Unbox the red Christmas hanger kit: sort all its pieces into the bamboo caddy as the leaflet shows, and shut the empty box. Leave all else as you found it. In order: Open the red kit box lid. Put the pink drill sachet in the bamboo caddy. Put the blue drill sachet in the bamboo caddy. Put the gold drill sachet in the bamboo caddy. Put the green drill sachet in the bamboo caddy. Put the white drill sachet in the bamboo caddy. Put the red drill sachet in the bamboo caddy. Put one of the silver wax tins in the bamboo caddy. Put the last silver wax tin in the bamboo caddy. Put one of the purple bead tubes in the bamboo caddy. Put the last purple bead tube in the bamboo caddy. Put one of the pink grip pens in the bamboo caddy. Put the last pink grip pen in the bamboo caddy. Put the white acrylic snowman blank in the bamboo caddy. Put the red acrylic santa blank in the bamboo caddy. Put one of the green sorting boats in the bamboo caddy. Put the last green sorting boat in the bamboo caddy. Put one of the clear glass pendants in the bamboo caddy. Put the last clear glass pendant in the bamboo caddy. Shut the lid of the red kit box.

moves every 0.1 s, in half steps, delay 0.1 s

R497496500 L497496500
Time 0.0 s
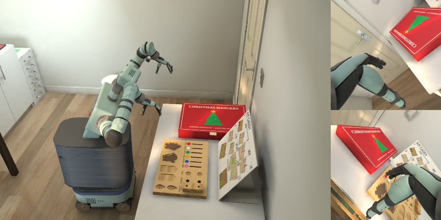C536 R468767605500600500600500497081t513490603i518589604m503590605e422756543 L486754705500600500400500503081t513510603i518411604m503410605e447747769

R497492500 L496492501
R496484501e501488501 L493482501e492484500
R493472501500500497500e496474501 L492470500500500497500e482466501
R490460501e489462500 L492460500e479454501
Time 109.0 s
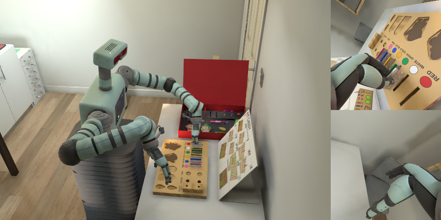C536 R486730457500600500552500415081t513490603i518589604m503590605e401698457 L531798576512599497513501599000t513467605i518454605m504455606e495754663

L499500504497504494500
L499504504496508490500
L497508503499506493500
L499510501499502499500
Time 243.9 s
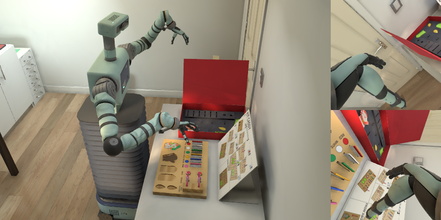C536 R524770558559572463557495582081t513490603i518589604m503590605e429738508 L515715732500600500401500514081t513511603i518411604m504411605e454727765

R425546615547508563500e535548536
R431526595534504553500e529536533
R441514574523502541500e524528527
R457506550515500530500e517518520
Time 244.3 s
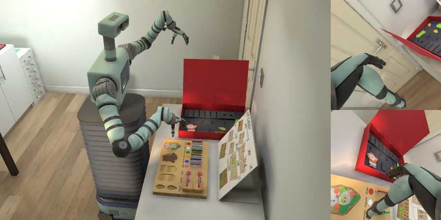C536 R506783585515599492567496575081t513490603i518589604m503590605e436750517 L515715732500600500401500514081t513511603i518411604m504411605e454727765

R474502528510498519500e510510513
R488498511
hold
hold
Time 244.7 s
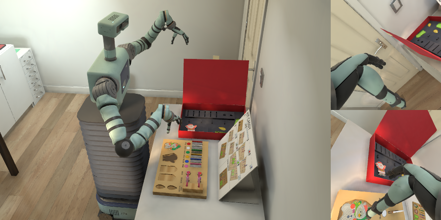C536 R499784593500600500566500575081t513490603i518589604m503590605e438753520 L515715732500600500401500514081t513511603i518411604m504411605e454727765

hold
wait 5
R507486510500494500500
R518478522500486500500
R529484536500476500500
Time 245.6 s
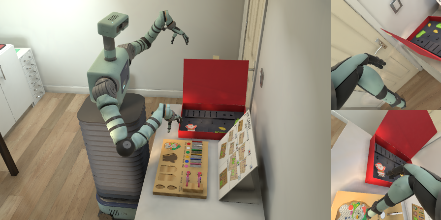C536 R500783594500600500565500576081t513490603i518589604m503590605e440752520 L515715732500600500401500514081t513511603i518411604m504411605e454727765

R537494547501468499500
R542502552501466499500
R542508552501468499500
R539512552501468499500
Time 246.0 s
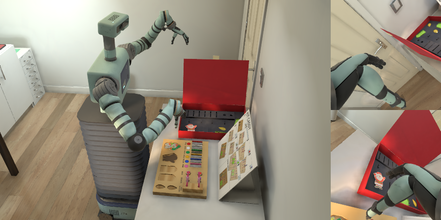C536 R510782605500600500544500590081t513490603i518589604m503590605e453751527 L515715732500600500401500514081t513511603i518411604m504411605e454727765

R539514552501466499500
R540518550501468499500e547508566
R540522550501468499500
R539528549501468499500
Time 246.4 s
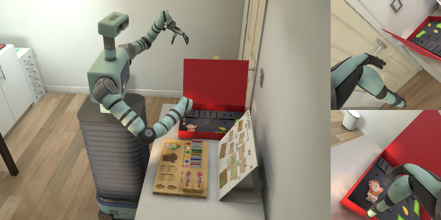C536 R519787617500600501520499598081t513490603i518589604m503590605e465752541 L515715732500600500401500514081t513511603i518411604m504411605e454727765

R537532544501470499500
R524534530500480497500
R511534514500490497500
R503520503
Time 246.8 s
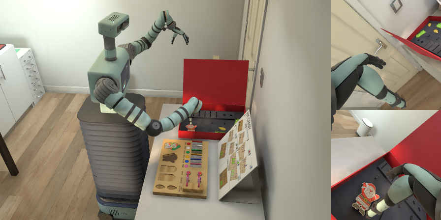C536 R527795625500600501500499600081t513490603i518589604m503590605e472752555 L515715733500600500401500514081t513511603i518411604m504411605e454727765

hold
hold
R497498497500500500500
hold
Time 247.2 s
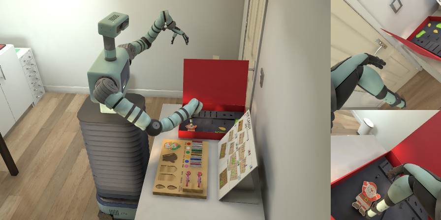C536 R527796626500600502499498600081t513490603i518589604m503590605e472753557 L515715732500600500401500514081t513511603i518411604m504411605e454727765

hold
hold
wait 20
R497518500
R497538500
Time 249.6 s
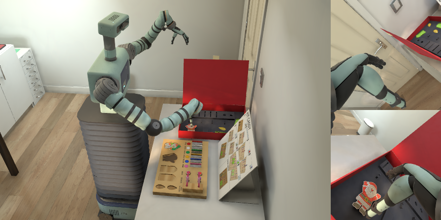C536 R527797626500600502499498600081t513490603i518589604m503590605e472753557 L515715733500600500401500514081t513511603i518411604m504411605e454727765

R497546497
R497546497
R497544497
R497538500
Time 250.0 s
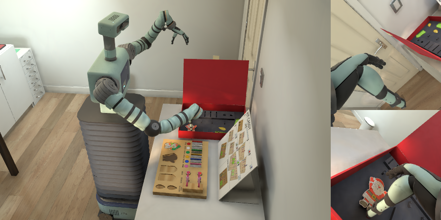C536 R527807626500600502499498600081t513490603i518589604m503590605e470757560 L515715733500600500401500514081t513511603i518411604m504411605e454727765

R499520499
R499504499
hold
Rt500502501i500498501m500497500
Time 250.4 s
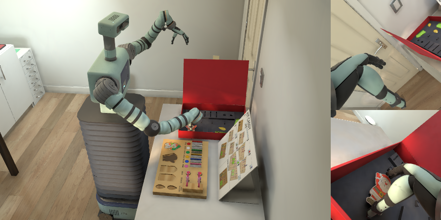C536 R527813626500600502499498600081t513490603i518589604m503590605e469759563 L515715733500600500401500514081t513511603i518411604m504411605e454727765

Rt500505501i500495501m500495500
Rm500495500
Rt500506500i500495500m500495500
Rt500501500i500500501m500495500
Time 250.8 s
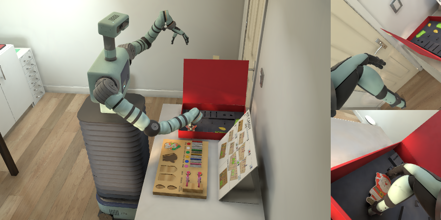C536 R527813626500600502499498600079t513493604i518585605m503585605e469759562 L515715733500600500401500514081t513511603i518411604m504411605e454727765

Rm500495500
Rt500506501i500496501m500499500
Rt500511502i500493501
hold
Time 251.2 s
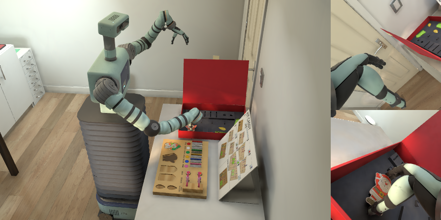C536 R527813626500600502499498600077t513494604i518584605m503582605e469759562 L515715733500600500401500514081t513511603i518411604m504411605e454727765

Rt500508501m500499500
Rm500498500
hold
hold
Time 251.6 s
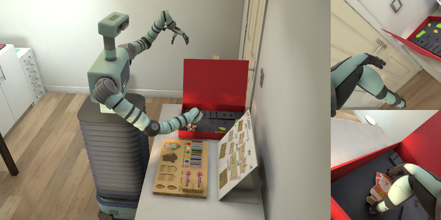C536 R527813626500600502499498600076t513495604i518584605m503583605e469759562 L515715733500600500401500514081t513511603i518411604m504411605e454727765

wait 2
R497492500
R497486500
R497480497
R497472497
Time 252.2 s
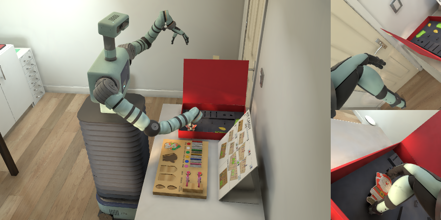C536 R527812626500600502499498600076t513495604i518584605m503583605e470758562 L515715733500600500401500514081t513511603i518411604m504411605e454727765

R499460499
R497448497
R492436489500506500500
R486432477500514500500
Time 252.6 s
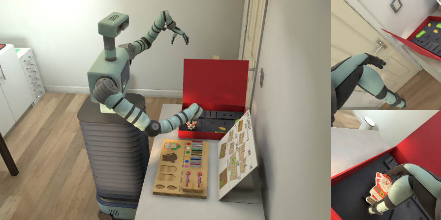C536 R527803626500600502499498600076t513495604i518584605m503583605e471756559 L515715733500600500401500514081t513511603i518411604m504411605e454727765

R481452463500524500500
R474476450501532501500
R471488447501534501500
R471492447500536500500
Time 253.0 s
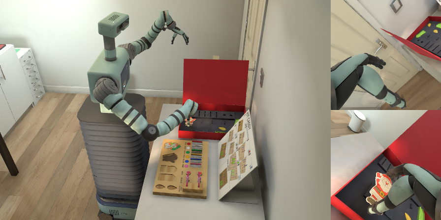C536 R523793618501600501517499599076t513495604i518584605m503583605e466754546 L515715733500600500401500514081t513511603i518411604m504411605e454727765

R473496449500536500500e450514451
R474498447500534500500e448512458
R474498447500534500500e448508458
R471498447500536500500
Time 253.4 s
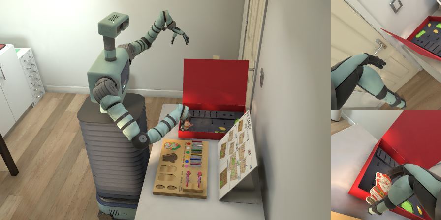C536 R518793608501600501540498591076t513495604i518584605m503583605e455757535 L515715732500600500401500514081t513511603i518411604m504411605e454727765

R471500447501536501500
R473500446500534500500
R473500446499534501500
R473500449499534501500
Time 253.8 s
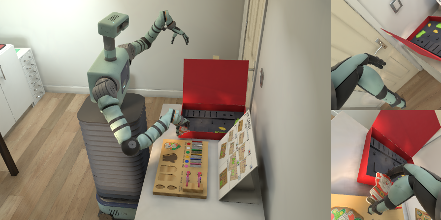C536 R511793595502600501566498575076t513495604i518584605m503583605e443758526 L515715732500600500401500514081t513511603i518411604m504411605e454727765

R473502449500534500500i498494501m501498500
R473504449500536500500
R473504449500536500500e444508488
R471504447500534500500
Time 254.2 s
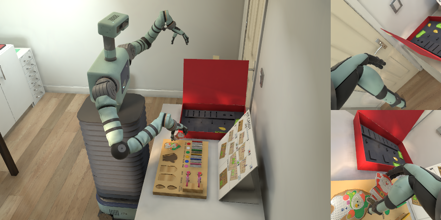C536 R505794583501600501584498554076t513495604i517584605m504583605e431758521 L515715732500600500401500514081t513511603i518411604m504411605e454727765

R471506447500534500500
R473508449499536501500
R473508449499536501500
R473510449500534500500
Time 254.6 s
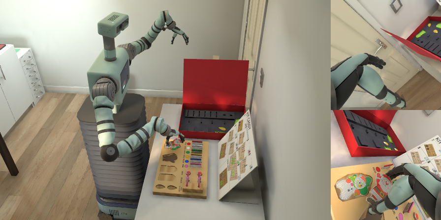C536 R499795572501600501596499529076t513495604i517584605m504583605e419758519 L515715732500600500401500514081t513511603i518411604m504411605e454727765

R474522450499534499500
R475532454497530500500
R482540473499518501500
R492542489500508500500
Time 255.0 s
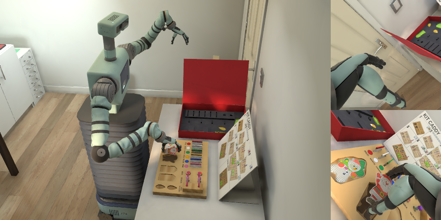C536 R494800561501600500600499504076t513495604i517584605m504583605e407760519 L515715732500600500401500514081t513511603i518411604m504411605e454727765

R497526497
hold
hold
hold
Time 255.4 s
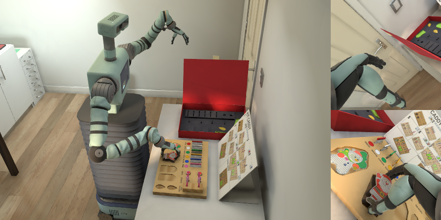C536 R493807559501600501600499500076t513495604i517584605m504583605e405762521 L515715732500600500401500514081t513511603i518411604m504411605e454727765

hold
hold
Ri500495501
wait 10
R499500499503500500500
R500504497506498500500
R499504499504498499500
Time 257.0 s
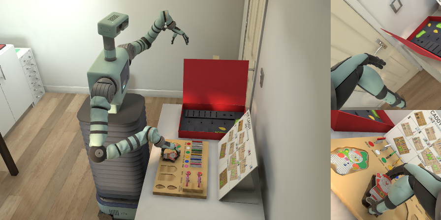C536 R493807559501600501600499501076t513495604i518584605m504583605e405762521 L515715732500600500401500514081t513511603i518411604m504411605e454727765

R497502500t500505501i500496501m500499500
Rt500502500i500499500
Rt500499500i500501500m500501500
Rt500499500i500501500m500502500
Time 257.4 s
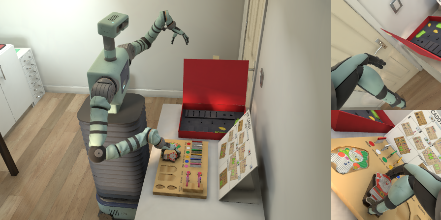C536 R493808559502600503600498501076t513495604i518584605m504583605e404761521 L515715732500600500401500514081t513511603i518411604m504411605e454727765

Rt500498500i500502500m500502500
Rt500498500i500502500m500503500
Rt500497500i500503500m500503500
Ri499500500
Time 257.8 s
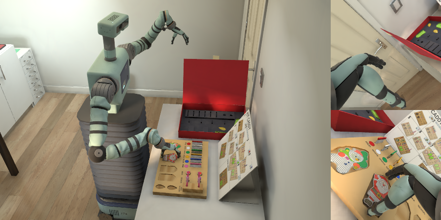C536 R493808559502600503600498501081t513492604i518588605m504585605e404761521 L515715732500600500401500514081t513511603i518411604m504411605e454727765

Rt500499500i500499500
Rt500501500
hold
Ri500502499
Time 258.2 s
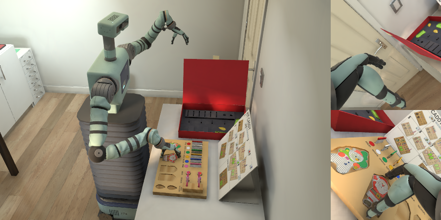C536 R493808559502600503600498501081t513490603i518585606m503587605e404761521 L515715732500600500401500514081t513511603i518411604m504411605e454727765

R499496499
R499490499
R497482500
R497466500
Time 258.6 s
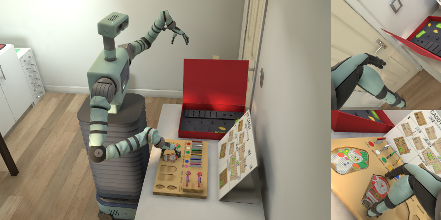C536 R493807559501600503600498501081t513491603i517583606m503587605e405761521 L515715732500600500401500514081t513511603i518411604m504411605e454727765

R499450499
R499428499
R499410501
R497402500
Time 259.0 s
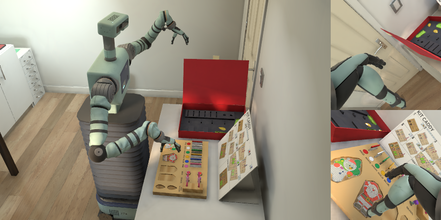C536 R493794559502600503600498501081t513491603i517583606m503587605e406757517 L515715732500600500401500514081t513511603i518411604m504411605e454727765

R499398499
R499396499
R499398501
R499400501
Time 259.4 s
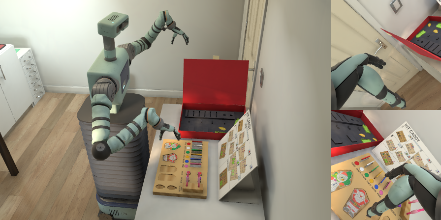C536 R493774559502600503600498501081t513491603i517583606m503587605e413746510 L515715732500600500401500514081t513511603i518411604m504411605e454727765

R497406500
R499426499e523444483
R497448500e513466490
R497470500
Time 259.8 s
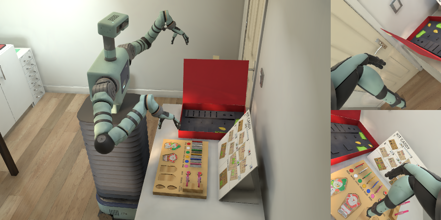C536 R493754559502600503600498501081t513491603i517584606m503587605e420731504 L515715732500600500401500514081t513511603i518411604m504411605e454727765

hold
hold
hold
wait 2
R499504499e497486494 L497504500e484490510
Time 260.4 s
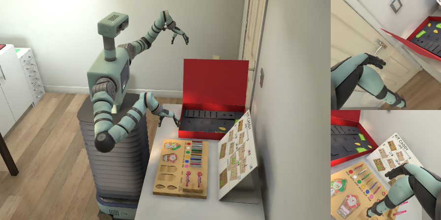C536 R493752559502600503600498501081t513491603i517584606m503587605e421728504 L515715732500600500401500514081t513511603i518411604m504411605e454727765

R499516499e495472489 L499516499e464480521
R497528500501500501500e497476489 L500528500e459482521
R500542500e502502493 L500538500500500500500e464496515
R504562499501500504500e507536496 L500548500e472512511
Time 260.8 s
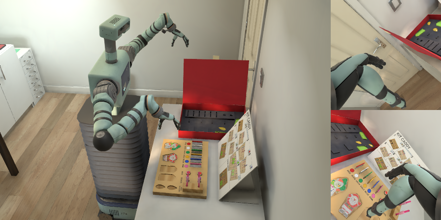C536 R493757559501600503600499501081t513491603i517584606m503587605e421725502 L515721732499600500401499514081t513511603i518411604m504411605e447724768

R507568499500500506500e511552500 L500548500e480522508
R504550499501500504500e510542499 L499534499e490522504
R503548497501500504500e510542499 L496534499e494526503
R501556499500500506500e513548499 L496538499499500501500e496534501
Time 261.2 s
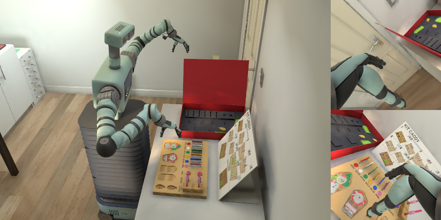C536 R495771559497600504600503501081t513491603i517584606m503587605e422734502 L516731732499600500401499514081t513511603i518411604m504411605e443728770

R503552500500500506500e513546499 L497534500e500532500
R504546499501500504500e510542499 L499530501e499528501
R503546500501500504500e511542497 L497532500e500530500
R503552500501500504500e514544497 L497534500e503534500
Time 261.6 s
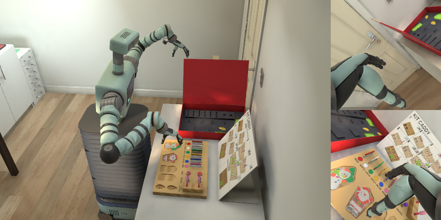C536 R496783559493600505600507501081t513491603i517585606m503587605e425744501 L515740732499600499401499513081t513511603i518411604m504411605e442735770

R504564499500500506500e514552497 L499538499e501540499
R504566499500500506500e516554499 L499540499e501542499
R504562499501500507500e516552499 L497538500e500540500
R501558499501500507500e514548497 L496532501e500536500
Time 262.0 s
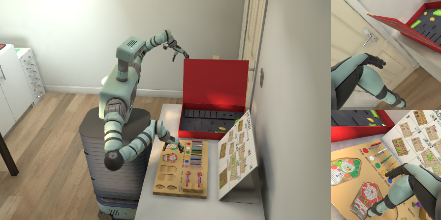C536 R497798559488599505599512501081t513491603i518585606m503587605e428755501 L516749732499600500401499514081t513511603i518411604m504411605e442744770

R501554499500500506500e514546497 L494528500501500499500e501536499
R501544499501500504500e514538497 L494522500e501532499
R500526500e510524496 L494510500e499516499
Rm500502502e506518500 L497500497500500500500e496502499
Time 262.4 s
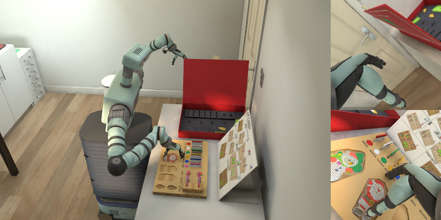C536 R498807559486599505599514501081t513491603i518585606m503585603e431764500 L515755733500600500401500514081t513511603i518411604m504411605e442752770

Rm501503503
R496520496i501503499
Rm501505504
Rm501505504
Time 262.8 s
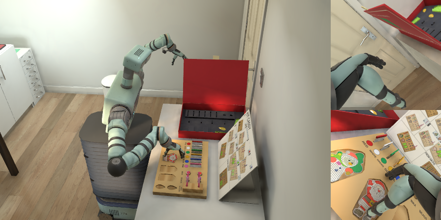C536 R498807559488599505599512501081t513491603i518585605m503584603e431764500 L514755733500600500401500514081t513511603i518411604m504411605e441752770

Ri500503499m501506503
R496522496503500511500i500501500m502507503
hold
Rm502508502
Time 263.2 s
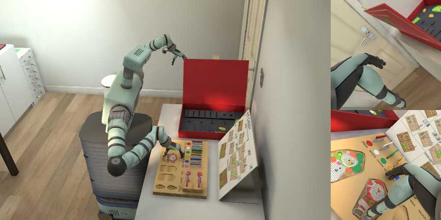C536 R498807559489599504599511501081t513491603i518587605m503584605e431764500 L514755733500600500401500514081t513511603i518411604m504411605e441752770

hold
R497524497m502509501
hold
Rm502510501
Rm502511500
hold
Rm502512500
L503498497
hold
Rm502512499
Rm502513499
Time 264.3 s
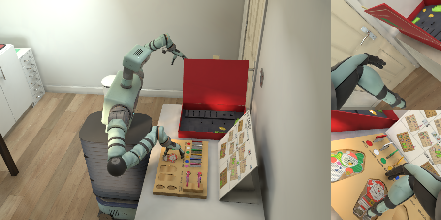C536 R498807559489599504599511501081t513491603i518587605m503585605e431764500 L514755733500600500401500514081t513511603i518411604m504411605e441753770

hold
Rm502513499
Rm502514499
hold
Rm503514499
hold
Rm503515499
hold
hold
hold
Rm503516499
hold
Rm503516498
hold
Rm503517498
hold
hold
hold
hold
Rm503517497
hold
Rm503518497
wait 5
R503500497t500507501i500497500m501506500e508548509
R506474497t500509501i500495500m500497500e518582519
